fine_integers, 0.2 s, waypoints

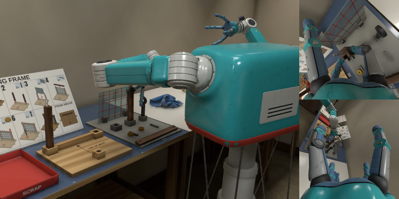R 497 -288 451, 10 99 -7, 99 -10 7, 126, tips 0 -73 123, 72 0 123, 0 72 123, -72 0 123. L 556 158 172, 61 15 -77, 24 -97 0, 15, tips 0 12 122, 89 0 115, 0 -16 123, -84 0 118. Base. Camera -737 916 599, 79 -53 -30, -55 -84 4
49653,-28822,45062,-13039,-12662,-12981,12610,0,-7257,12321,7238,0,12328,0,7238,12328,-7237,0,12328,55629,15844,17157,-28628,-3550,-10208,1475,0,1208,12207,8892,0,11463,0,-1608,12264,-8393,0,11818,0,0,0

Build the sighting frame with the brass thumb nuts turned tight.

49633,-28817,45070,-13034,-12669,-12989,12610,0,-7253,12323,7235,0,12329,0,7235,12329,-7235,0,12329,55642,15791,18303,-28626,-3553,-10221,6,0,-1771,9701,8427,0,11750,0,2608,8165,-8446,0,11716,-4,2,1
